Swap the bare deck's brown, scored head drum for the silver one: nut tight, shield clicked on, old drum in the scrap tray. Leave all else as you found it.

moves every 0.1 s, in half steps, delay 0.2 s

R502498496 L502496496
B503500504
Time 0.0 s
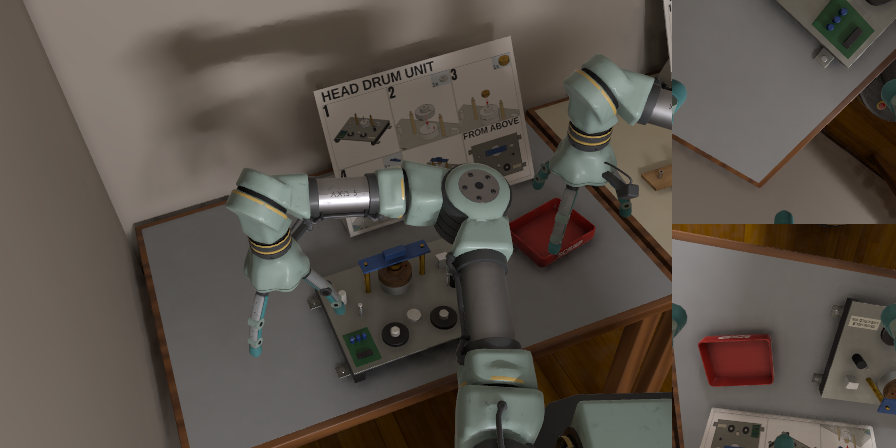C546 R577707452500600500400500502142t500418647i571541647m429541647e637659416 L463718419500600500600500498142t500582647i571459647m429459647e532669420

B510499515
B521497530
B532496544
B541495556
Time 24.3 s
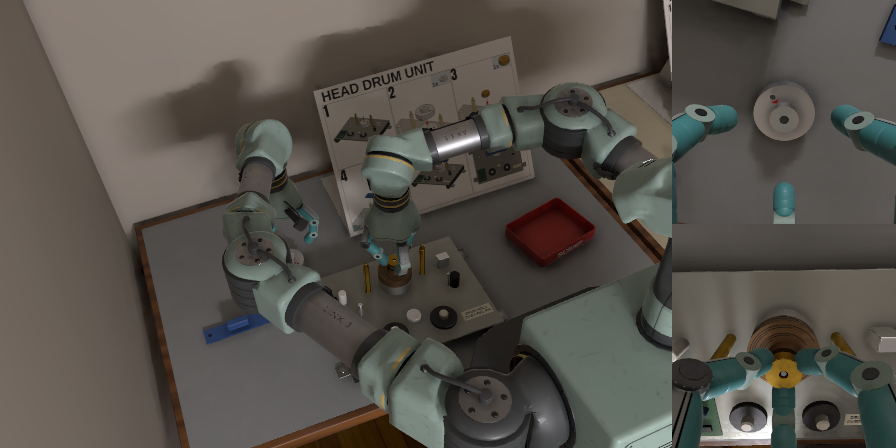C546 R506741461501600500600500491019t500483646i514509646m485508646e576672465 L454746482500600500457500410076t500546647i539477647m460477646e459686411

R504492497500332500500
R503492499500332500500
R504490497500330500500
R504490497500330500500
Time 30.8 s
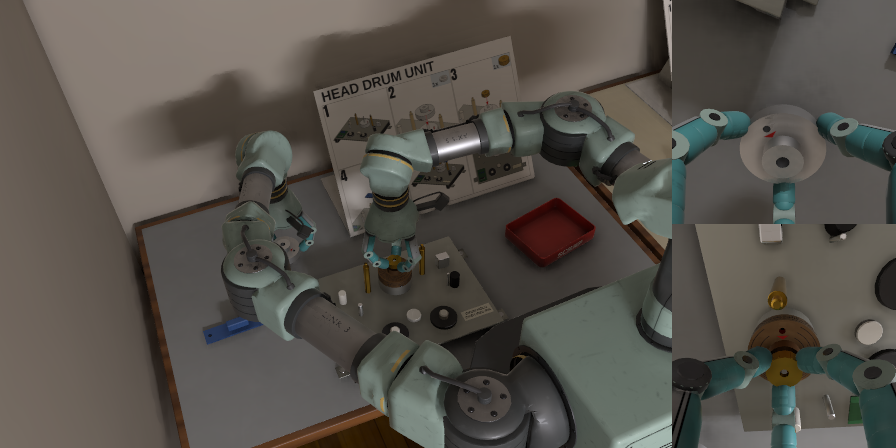C546 R506741461501600500486500401020t500482646i516510646m485508646e576676466 L453749481500600500469500405056t500535646i531482646m467481646e458689410

R503494499500332500500e496488495 L472430480500402500500
R503494499500332500500 L483454486499434502500
R503494499500330500500
R503494499500330500500
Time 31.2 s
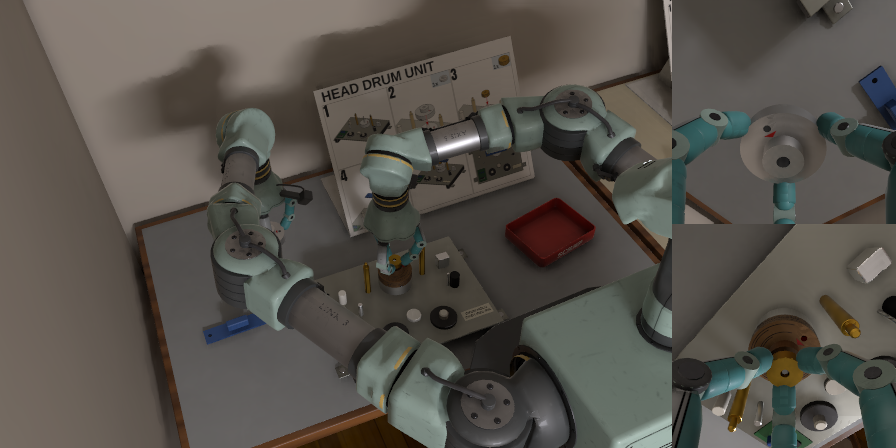C546 R506741461501600500566500425020t500482646i516510646m485508646e576673465 L448736478500600500524500403056t500535646i531482646m467481646e457678407

R503494499500330500500m516493491
R503492499500332500500
R503492499500332500500
R503492499499332502500
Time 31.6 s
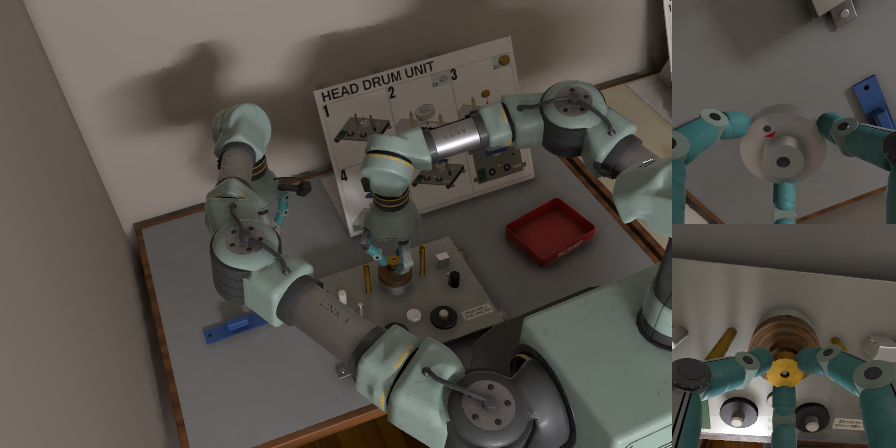C546 R506741461501600500600499503020t500482646i515510646m485509646e576671465 L447734477500600500534500406056t500535646i531482646m467481646e457675407

R503492499499332502500
R503492499499332502500
R503492499500332500500 Li483509494m518508494
R501492498502332501500
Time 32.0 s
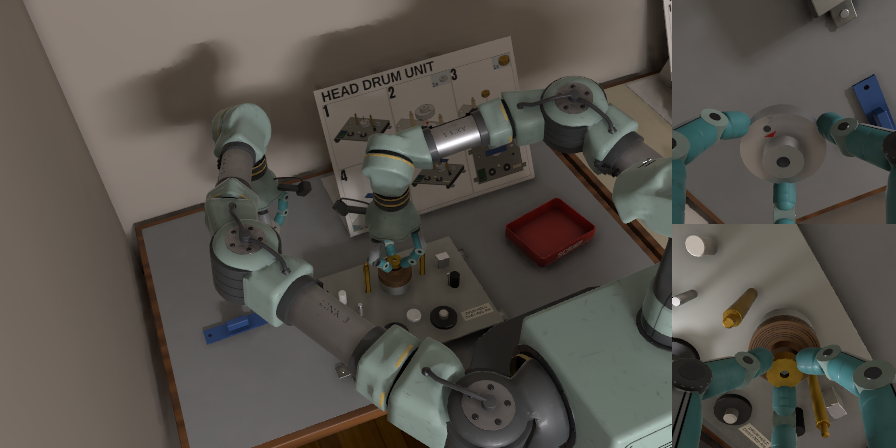C546 R506741461500600500562500578020t500482646i515510646m485509646e576668464 L447734477500600500534500406056t500535646i531482646m467481646e457675407

R501492498502338501500
R501492498500380500500
R501492498500426500500
hold
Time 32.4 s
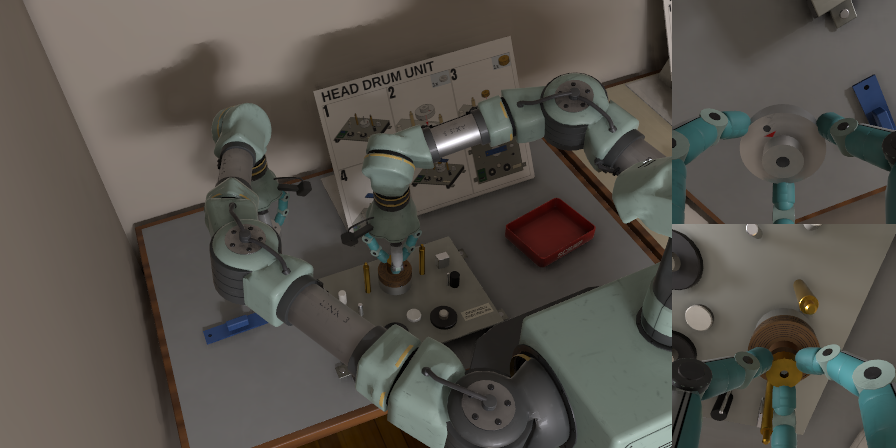C546 R506741461500600500482500598020t500482646i515509646m485509646e576667464 L447734477500600500534500406056t500535646i531482646m467481646e457675407

hold
Ri485491492m517493491
hold
Rt500509496i489494494m513495493
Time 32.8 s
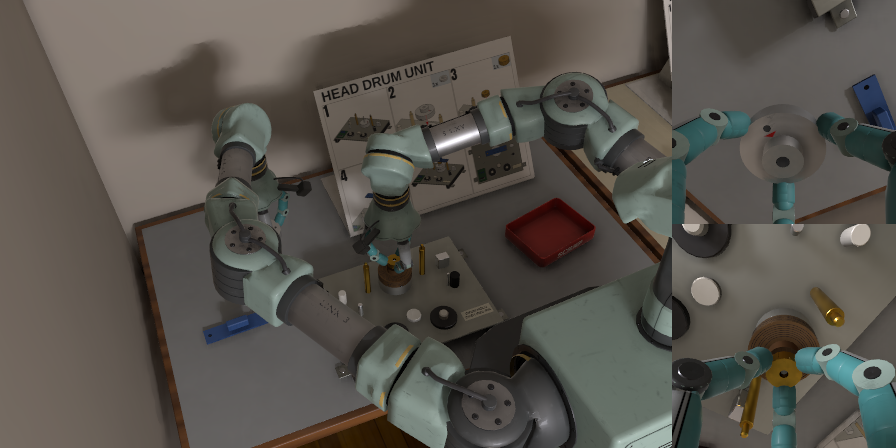C546 R506741461500600500461500592020t500482646i515509646m485509646e575666463 L447734477500600500534500406056t500535646i531483646m467481646e457675407

Rt500503499i496498498m505498498
R501490498499510502500t500499500i501500500m499500500
R501486498499550502500t500498500i502501500m498501500e497508501
R503484499500598500500t500497500i503502500m498502500e500506500
R504486497500636500500i503502500e499512502
R505492498500658500500m499501500 Li482508494m517509495
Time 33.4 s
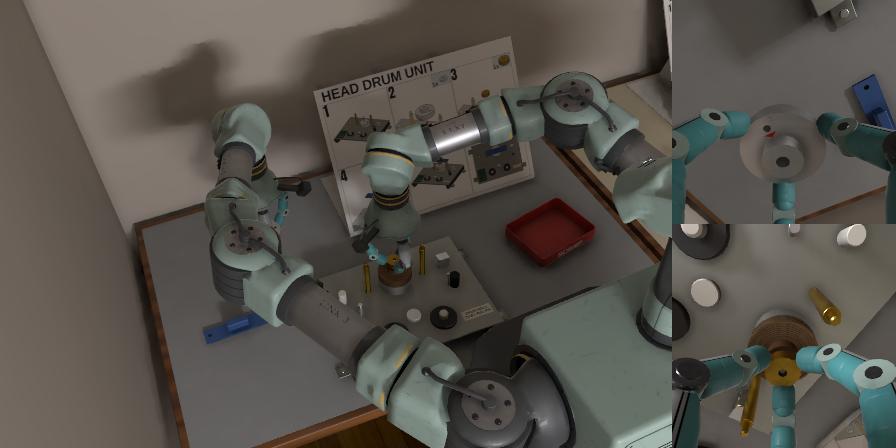C546 R506740461500600500465500594024t500480647i516510646m483510647e576666463 L447734477500600500534500406056t500535646i531483646m467481646e457675407

R504494497500664500500m498501500
R504496497500668500500t500499500i501500500
R504498497500668500500i501500500
R504498497502668501500t500499500i501500500m499500500
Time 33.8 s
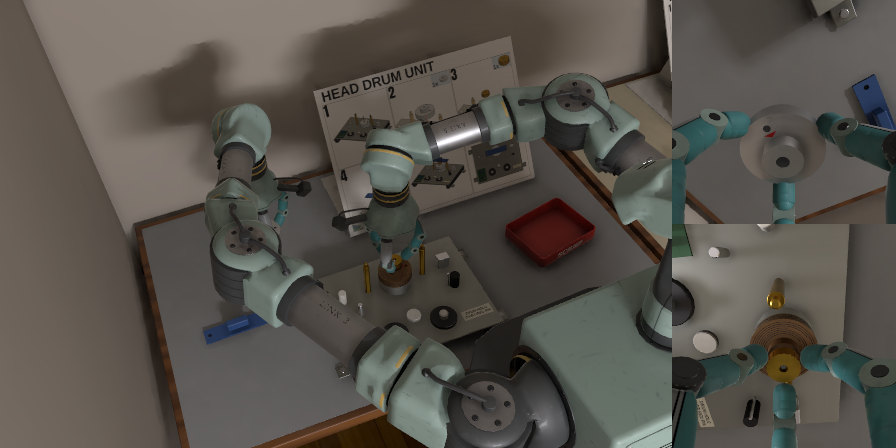C546 R506738461500600500537500593029t500478647i519512646m481511647e576667464 L447734477500600500534500406056t500535646i531482646m467481646e457676407

R504498497502668501500t500499500
R503498499500670500500
R504498497500670500500i501500500
R503500499500670500500e496526503
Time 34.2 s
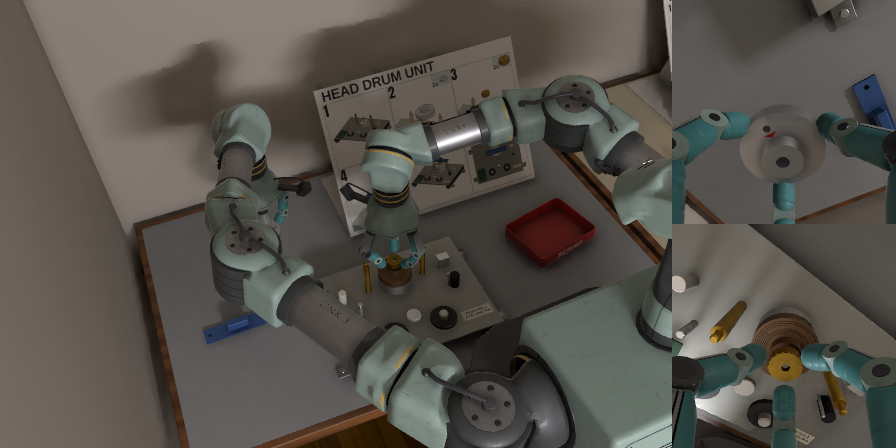C546 R506738461500600500595500532031t500477647i520512646m480512647e576668464 L447734477500600500534500406056t500535646i531482646m467481646e457676407

R503498499500668500500
R504498497500668500500
R504498497500668500500
R504498497502670501500
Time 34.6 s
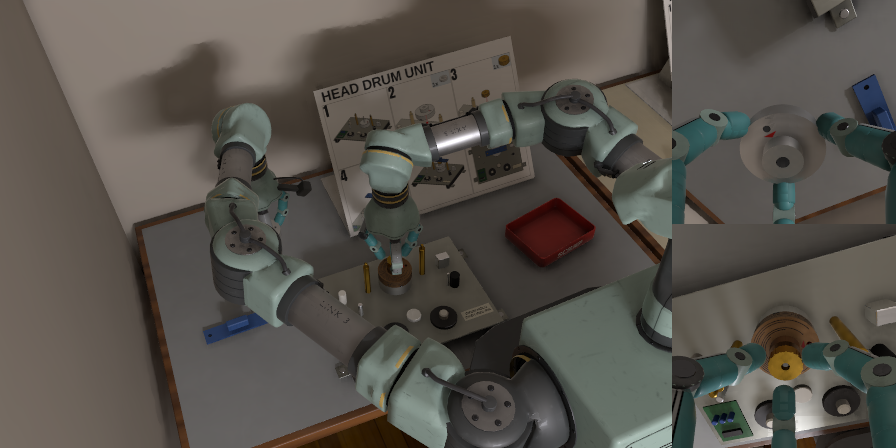C546 R506739461500600500585500448032t500476647i521512646m480512647e576671465 L447734477500600500534500406056t500535646i531482646m467481646e457675407

R504498497502670501500
R504500497502670501500
R503500499500668500500
R503500499499668502500
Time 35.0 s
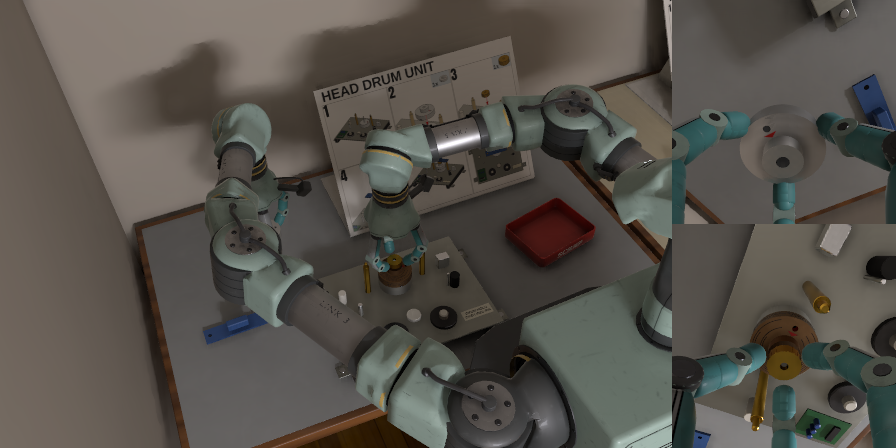C546 R506739461501600500515500401032t500476647i521512646m480512647e576673466 L447734477500600500534500406056t500535646i531482646m467481646e457675407

R503500499499668502500
R504504497500670500500e495542502
R504506497500670500500
R502510496500662500500 Lm518508494
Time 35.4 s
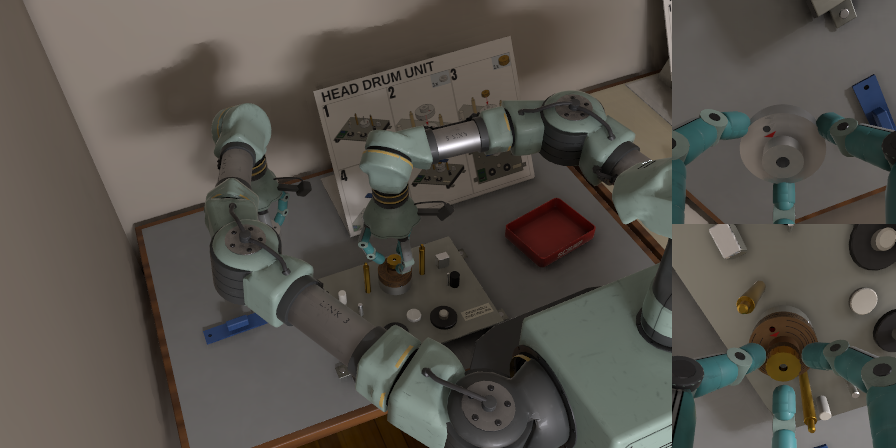C546 R506739461500600500434500425032t500476647i521512646m480512647e577677466 L447734477500600500534500406056t500535646i531482646m467481646e457675407

R501508498500620500500
R503504499500572500500
hold
hold
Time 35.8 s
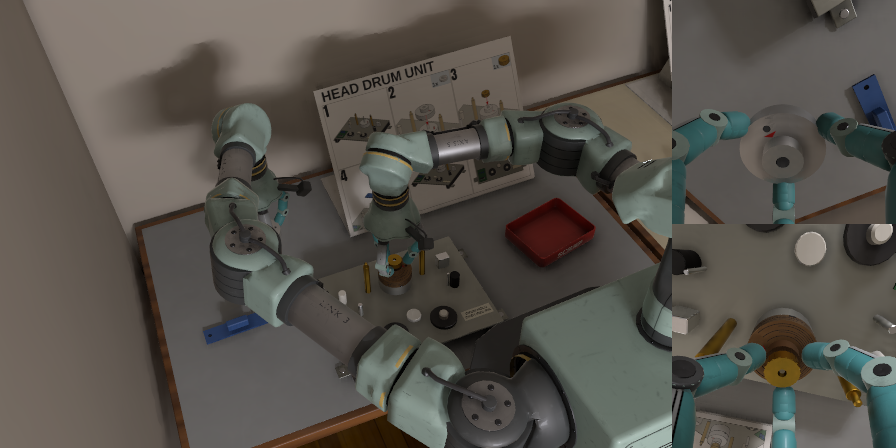C546 R506740461500600499400500498032t500476647i521512646m480512647e576683467 L447734477500600500534500406056t500535646i531482646m467481646e457675407

hold
hold
Rt500504500i497499500m504498500
Rt500505500i496498500m505497500
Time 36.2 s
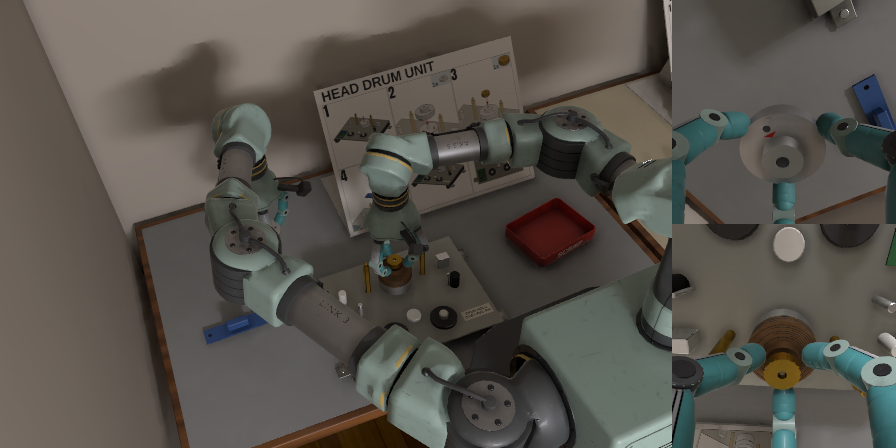C546 R506741461500600499401501512032t500476647i521512646m480512647e576683467 L447734477500600500534500406056t500535646i531482646m467481646e457675407

Rt500505500m505497500
R504496497502498501500t500501500i496498500m505497500
Ri496498500m500500499
R502498496500490500500i496498500m500500499
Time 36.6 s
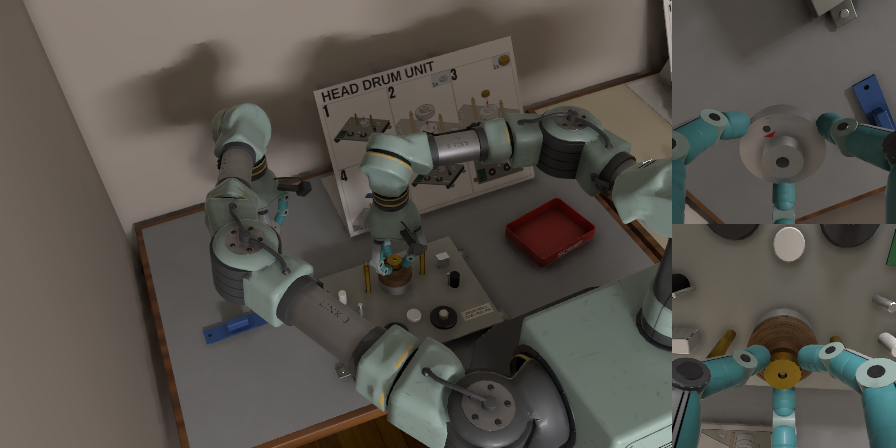C546 R506741461500600499401501512024t500480647i517510646m483510647e576683467 L447734477500600500534500406056t500535646i531482646m467481646e457675407

R502498496500450500500t500502500i499500500m503498499
R504496497500402500500t500506497i495497497m510494496
R503496499500362500500t500510496i491494495m514492494
R504496497500342500500t500510495i490493494m515493493
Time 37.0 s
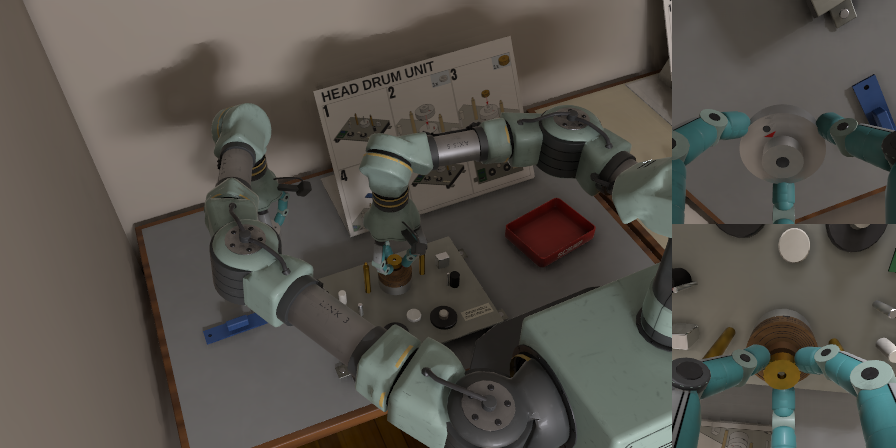C546 R506741461500600500400500501023t500480647i515509647m482509647e576683467 L447734477500600500534500406056t500535646i531482646m467481646e457675407

R503496499500336500500t500510496i490492494m515493493
R504494497500334500500t500511495i489491493m515492492
R503494499500332500500t500513494i487490492m516491491
R503494499500332500500i486490492m517490491
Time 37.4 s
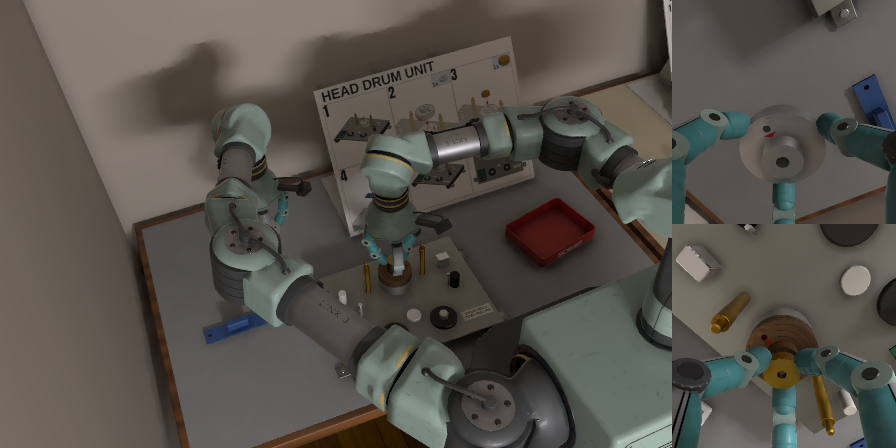C546 R506741461501600500429500430020t500481646i514509646m485509647e576679466 L447734477500600500534500406056t500535646i531482646m467481646e457675407

R503494499500332500500
R503494499500332500500
R503494499500332500500
R501494498500332500500
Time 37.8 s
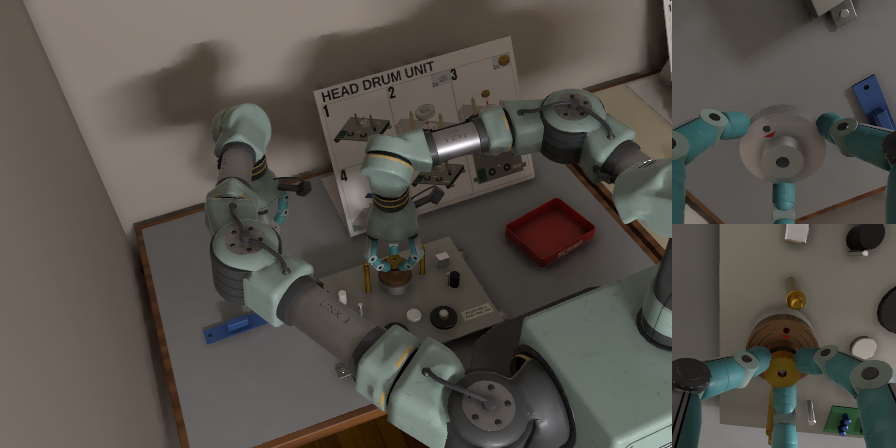C546 R506741461501600500507500400019t500481646i514509646m486509647e576675466 L447734477500600500534500406056t500535646i531482646m467481646e457675407

R500494500500330500500
R501494498500330500500
R501492498499330502500i485489491m515490491
R501492498499332502500e499492497
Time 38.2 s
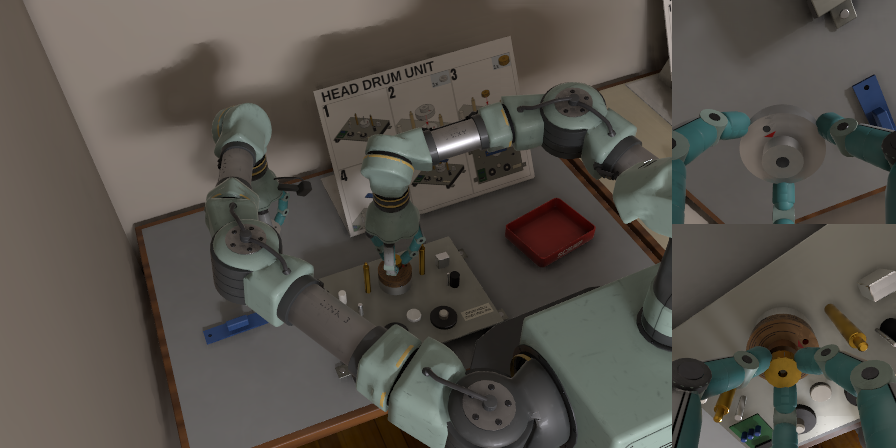C546 R506741461501600500581499441019t500481646i515509646m486509647e576672465 L447734477500600500534500406056t500535646i531482646m467481646e457675407

R499492497499332502500e497494496
R499492497501332503500e496498498
R499492497502330501500
R500492496500330500500
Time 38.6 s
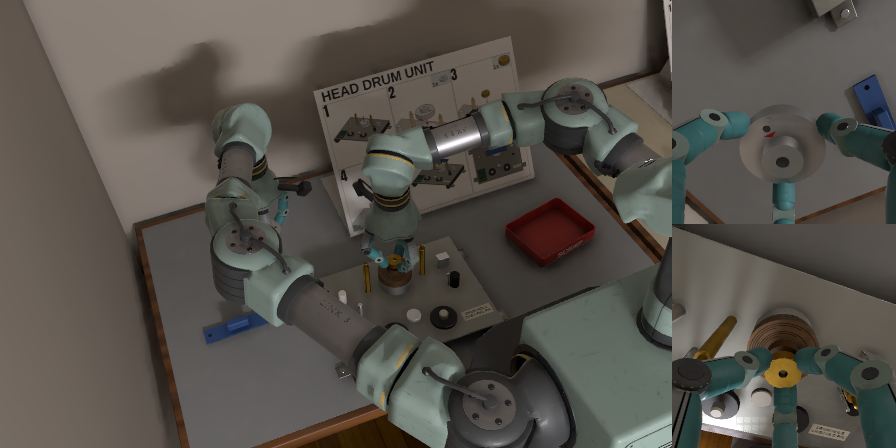C546 R507741461500600500597500524019t500482646i515509646m486509647e576669465 L447734477500600500534500406056t500535646i531482646m467481646e457675407

R500492496500330500500i485488490m516488490
R500492496500332500500
R500492496499332502500
R501492494499340502500 Li482507494m519508494
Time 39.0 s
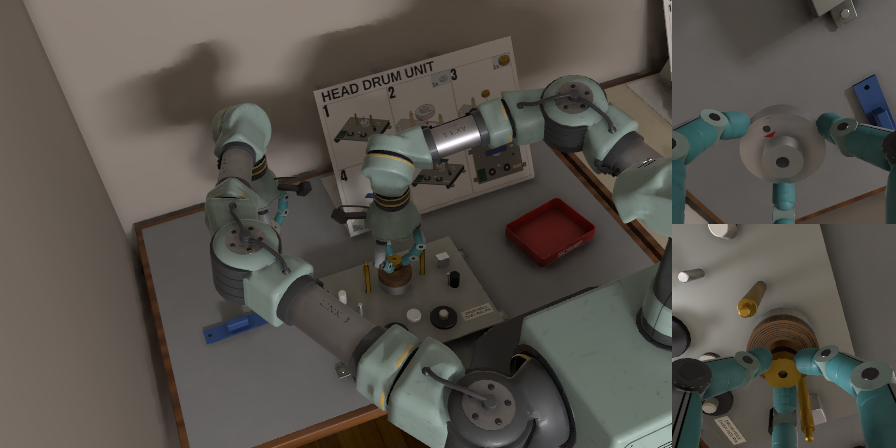C546 R506741461500600500544499590019t500482646i514509646m485509647e576668464 L447734477500600500534500406056t500535646i531482646m467481646e457675407

R501492494500380500500
R501492494500426500500
hold
R503492495i487488491m517489490
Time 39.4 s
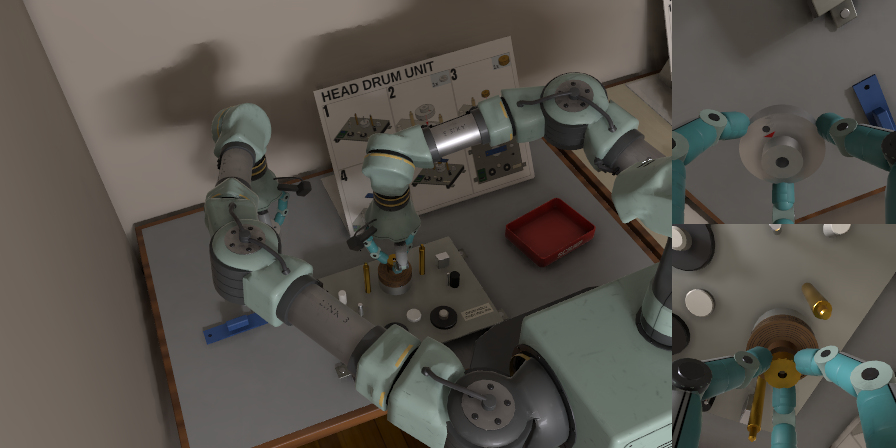C546 R506741461500600500469500595019t500482646i514509646m485509647e576666464 L447734477500600500534500406056t500534646i531482646m467480646e457675407

hold
hold
R503490495t500509496i490491494m513492493
R503490495499510502500t500503499i496497498m505497498
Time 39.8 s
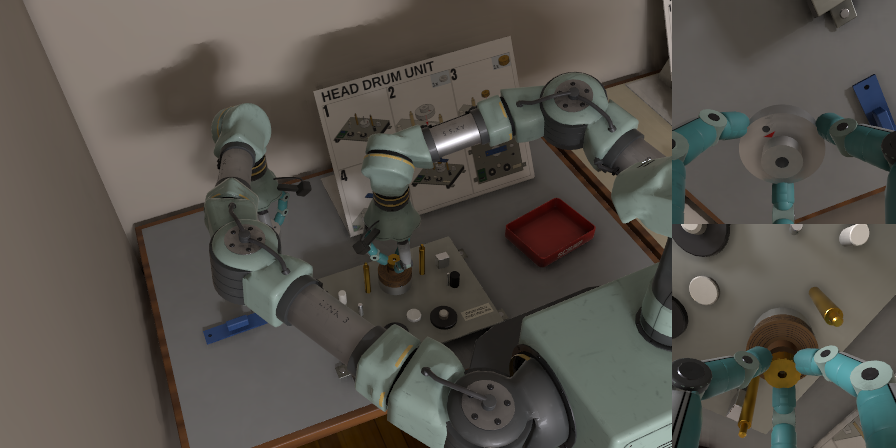C546 R506741461500600500460500592019t500482646i514509646m485509647e576666463 L447734477500600500534500406056t500534646i531482646m468480646e457675407

R503486495499550502500t500499500i501500500m499500500
R503482495499598502500t500498500i502501500m498501500
R503482495500638500500t500497499i503501499m498501499
R504488497500658500500t500496500i503502500m498501499
R503494499500666500500t500498500i503502500m498501499
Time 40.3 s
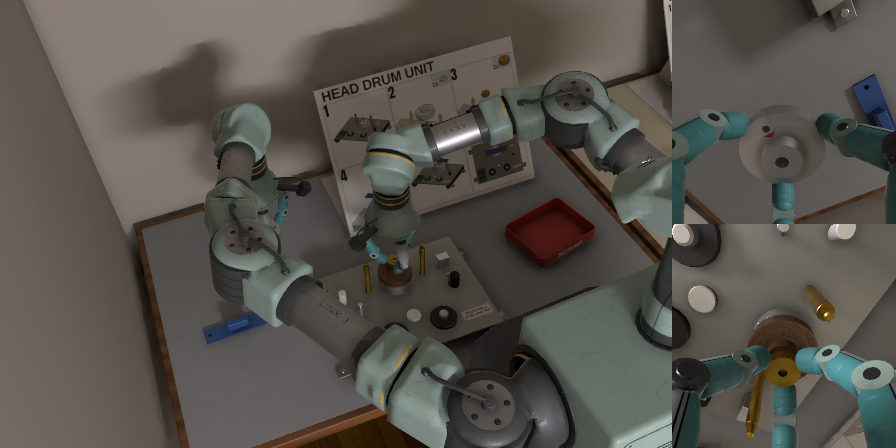C546 R506739461499600500477500597024t500480647i515510646m482511648e576666464 L447734477500600500534500406056t500534646i531482646m468480646e457675407

R504496500499668502500t500499500i503501500m497501499e497520505
R503498499499668502500i502501500m498501500
R504498497499668502500t500499500i502500500
R504498497500668500500
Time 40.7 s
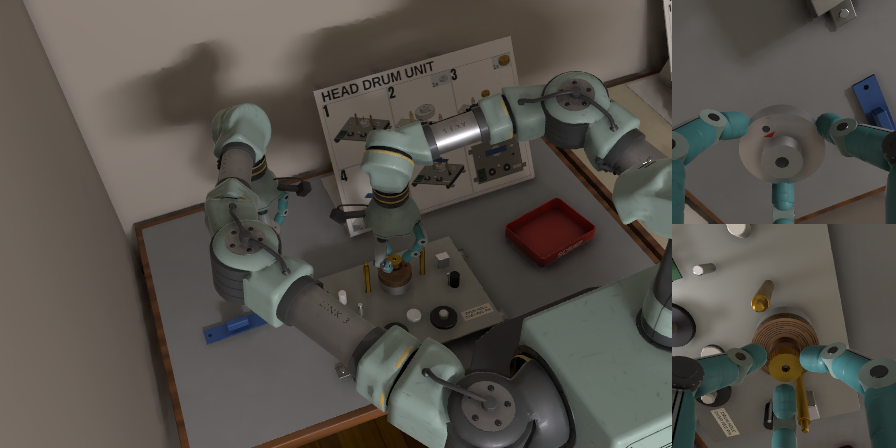C546 R506738461500600500556500583030t500477646i519512646m480512647e576666464 L447734477500600500534500406056t500534646i531482646m468480646e457675407

R504498497500670500500
R504498497500670500500
R504498497500670500500
R504498500500668500500
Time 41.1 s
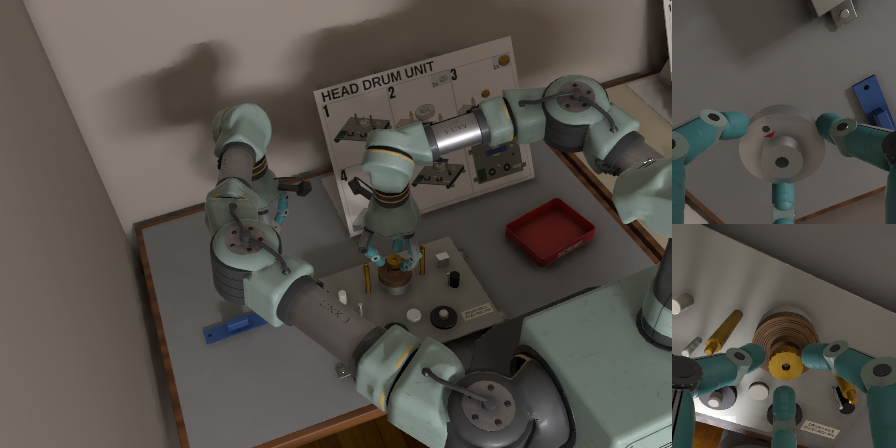C546 R506738461500600500599500511032t500476646i520512646m479512647e576668464 L447734477500600500534500406056t500534646i531482646m468480646e457675407

R504496500500668500500
R504496500500668500500
R503498499502670501500e496526503
R504498497500670500500
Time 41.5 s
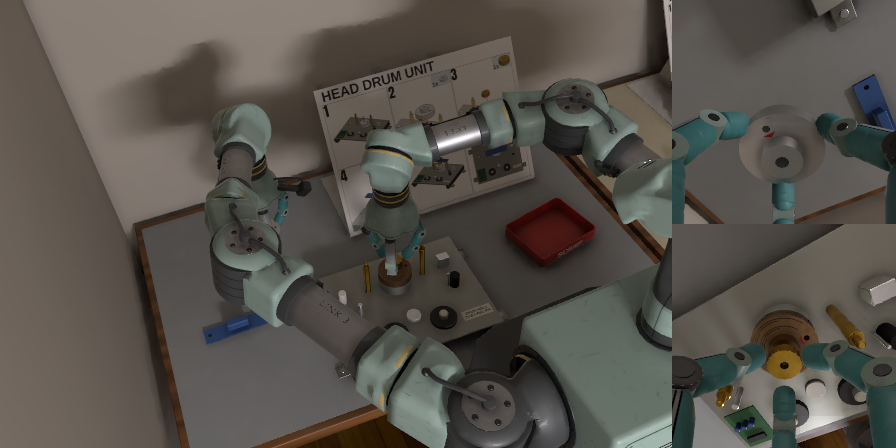C546 R506738461500600500572500431032t500476646i520512646m479512647e576670465 L447734477500600500534500406056t500534646i531482646m468480646e457675407

R504498497500670500500
R504498497500668500500
R503498499500668500500
R503500499500668500500
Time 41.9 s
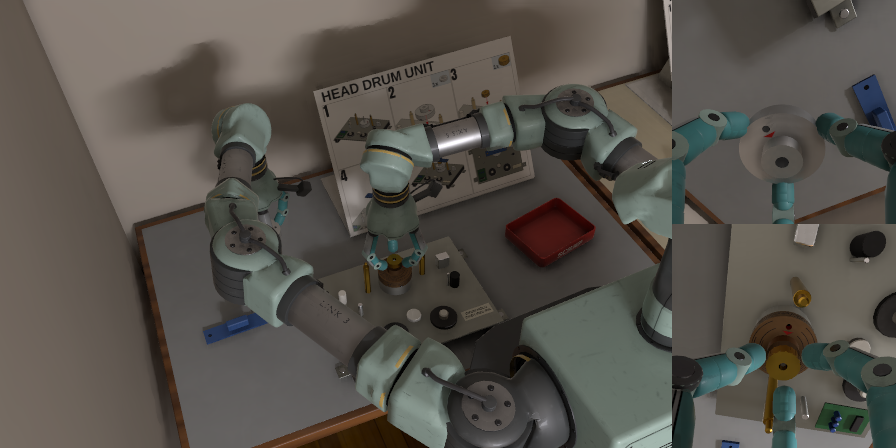C546 R506738461500600500493500400032t500476646i520512646m479512647e577673466 L447734477500600500534500406056t500534646i531482646m468480646e457676407

R504504497500668500500
R504508497500670500500
R504508497502662501500e501542503
R504506497502620501500
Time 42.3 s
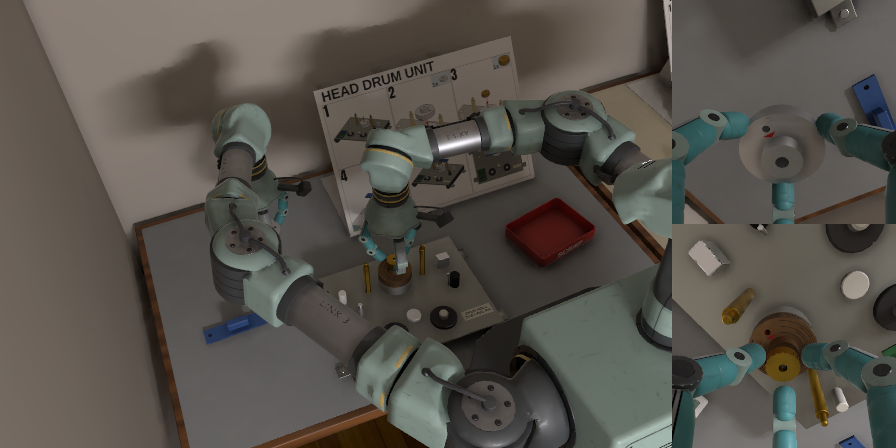C546 R506739461501600499419500441032t500476646i520512646m479512647e577677466 L447734477500600500534500406056t500534646i531482646m468480646e457675407

R503502499500572500500
R503500499500532500500
hold
hold
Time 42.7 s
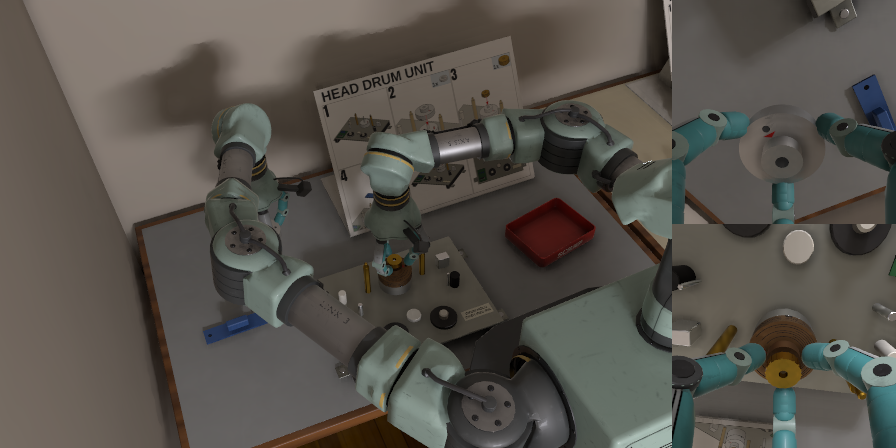C546 R506740461500600500400500507032t500476646i520512646m479512647e577681467 L447734477500600500534500406056t500534646i531482646m468480646e457676407

hold
Rt500504500i497499500m504497499
Ri497498500m505497499
R504496497500498500500t500504500i497498500
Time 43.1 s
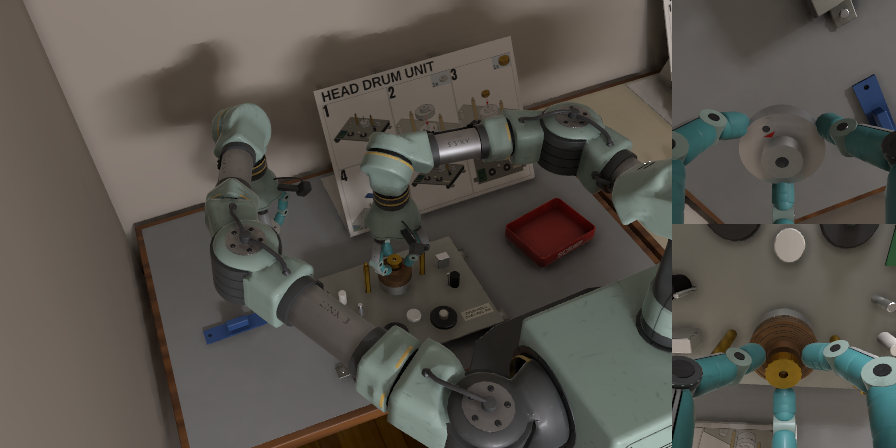C546 R506740461500600500401500512032t500476646i520512646m479512647e577682467 L447734477500600500534500406056t500534646i531482646m468480646e457676407

Rt500504500i497498500m504498500
Rt500504500i497498500m499500500
R504498497500490500500t500500501i496498500
R503498499500450500500t500499500i499499500
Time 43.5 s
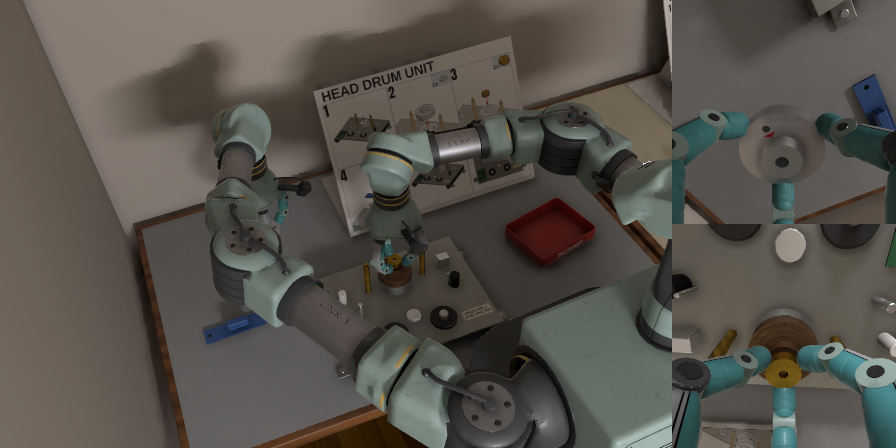C546 R506740461500600500401501512023t500481647i517510646m483510647e577682467 L447734477500600500534500406056t500534646i531482646m468480646e457676407

R503498499500402500500t500505498i495497498m508495497
R503496499500362500500t500510496i490494495m513493495
R503496499500342500500t500511495i490494494m513493494
R503496499500336500500i489494494
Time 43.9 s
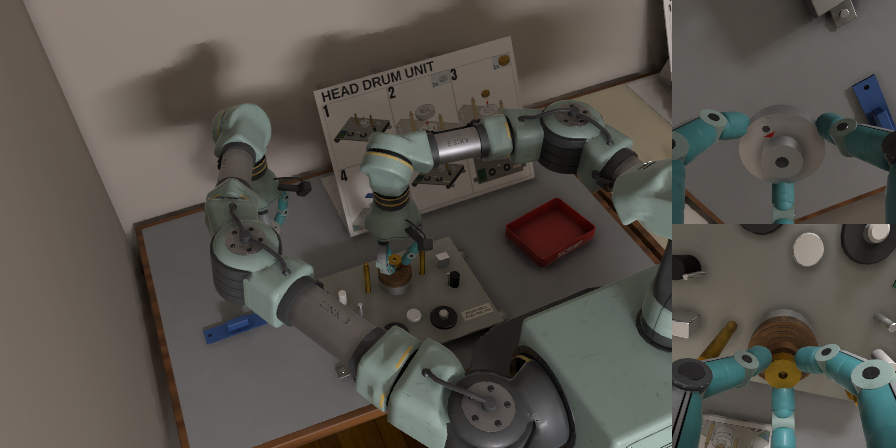C546 R506740461501600500401501485021t500481647i515509646m483509646e577681467 L447734477500600500534500406056t500534646i531482646m468480646e457676407

R501494498500334500500t500511495i488494493m514492493
R501494498500332500500t500513494i486493492m515491492
R501494498500332500500m516491492
R502494496499330502500
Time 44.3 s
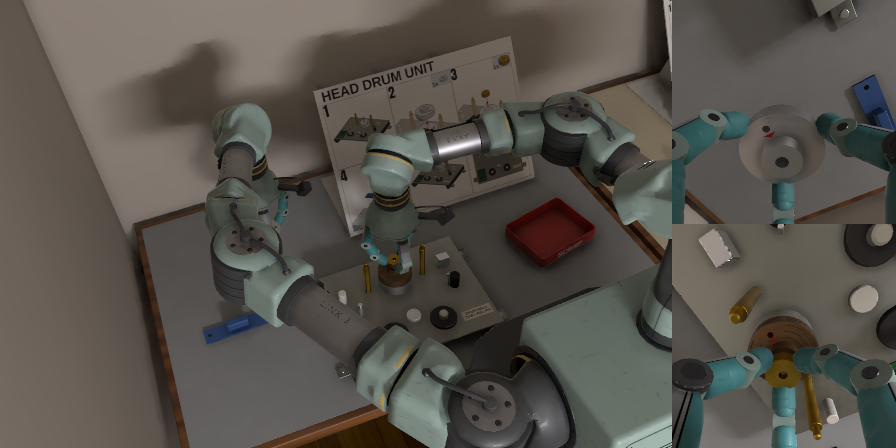C546 R507740461501600500445501416020t500482647i515508646m484509646e577677466 L447734477500600500534500406056t500534646i531482646m468480646e457676407

R502494496500330500500i485493492
R502494496500330500500
R502494496500332500500
R502492496500332500500
